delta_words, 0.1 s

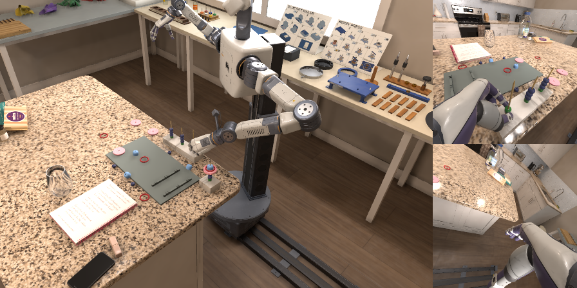R -299 811 2044, 0 100 0, -95 0 -32, 96, tips 15 -12 123, 21 106 124, 4 106 125, -13 107 122, -28 104 102. L -77 1002 1250, -31 76 58, 87 -1 49, 5, tips 15 -32 125, 16 -59 126, 7 -44 66, -10 -41 59, -22 -41 54. Base. Camera 1072, 2 62 79, 100 -3 0

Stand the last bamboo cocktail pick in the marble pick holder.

R right 0 L down 1 away 1 close 5t502494498i501505498m500500500r500500500l500500500 B500500500
